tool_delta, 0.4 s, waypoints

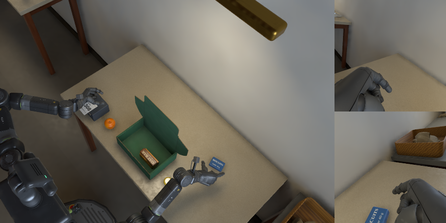R 317 1482 528, 38 64 67, 87 1 -50, 72, tips 15 -12 123, 15 105 124, 6 44 74, -10 40 66, -21 39 60. L -276 1398 881, 80 58 16, 20 0 -98, 31, tips 15 -15 124, 15 -78 125, 7 -44 74, -10 -40 66, -21 -39 60. Base. Camera 1568, 5 86 50, 100 -6 0

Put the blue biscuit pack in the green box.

R507506518498499501499t500500500i500500501m500500501r500500500l500500500 L500500499500500500499t500500500i500499500m500500500r500500500l500500499 B500500500
